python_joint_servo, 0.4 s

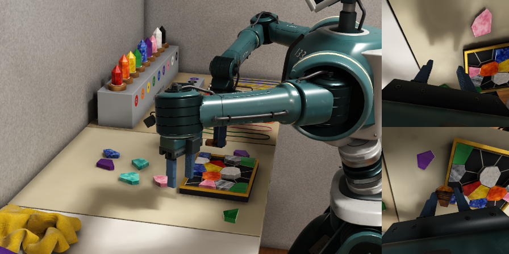R joints 91 47 -104 127 -98 79 54, 342 -156 75, 1 0 -100, -45 89 0, 41. L joints 91 39 -103 118 -95 79 -122, 375 125 75, 0 0 -100, -37 -93 0, 59. Torso joints 391. Base. Camera 17 1420 715, 24 -91 -35, -96 -26 3
right.servo_j([1.584, 0.824, -1.819, 2.225, -1.718, 1.375, 0.945])
right.gripper.move(0.041)
left.servo_j([1.583, 0.682, -1.797, 2.061, -1.663, 1.379, -2.130])
left.gripper.move(0.059)
torso.move(0.391)
base.move(0.000, 0.000, 0.000)

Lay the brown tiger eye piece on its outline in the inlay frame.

right.servo_j([1.594, 0.687, -1.840, 2.282, -1.727, 1.359, 0.611])
right.gripper.move(0.035)
left.servo_j([1.575, 0.597, -1.776, 1.826, -1.611, 1.378, -1.778])
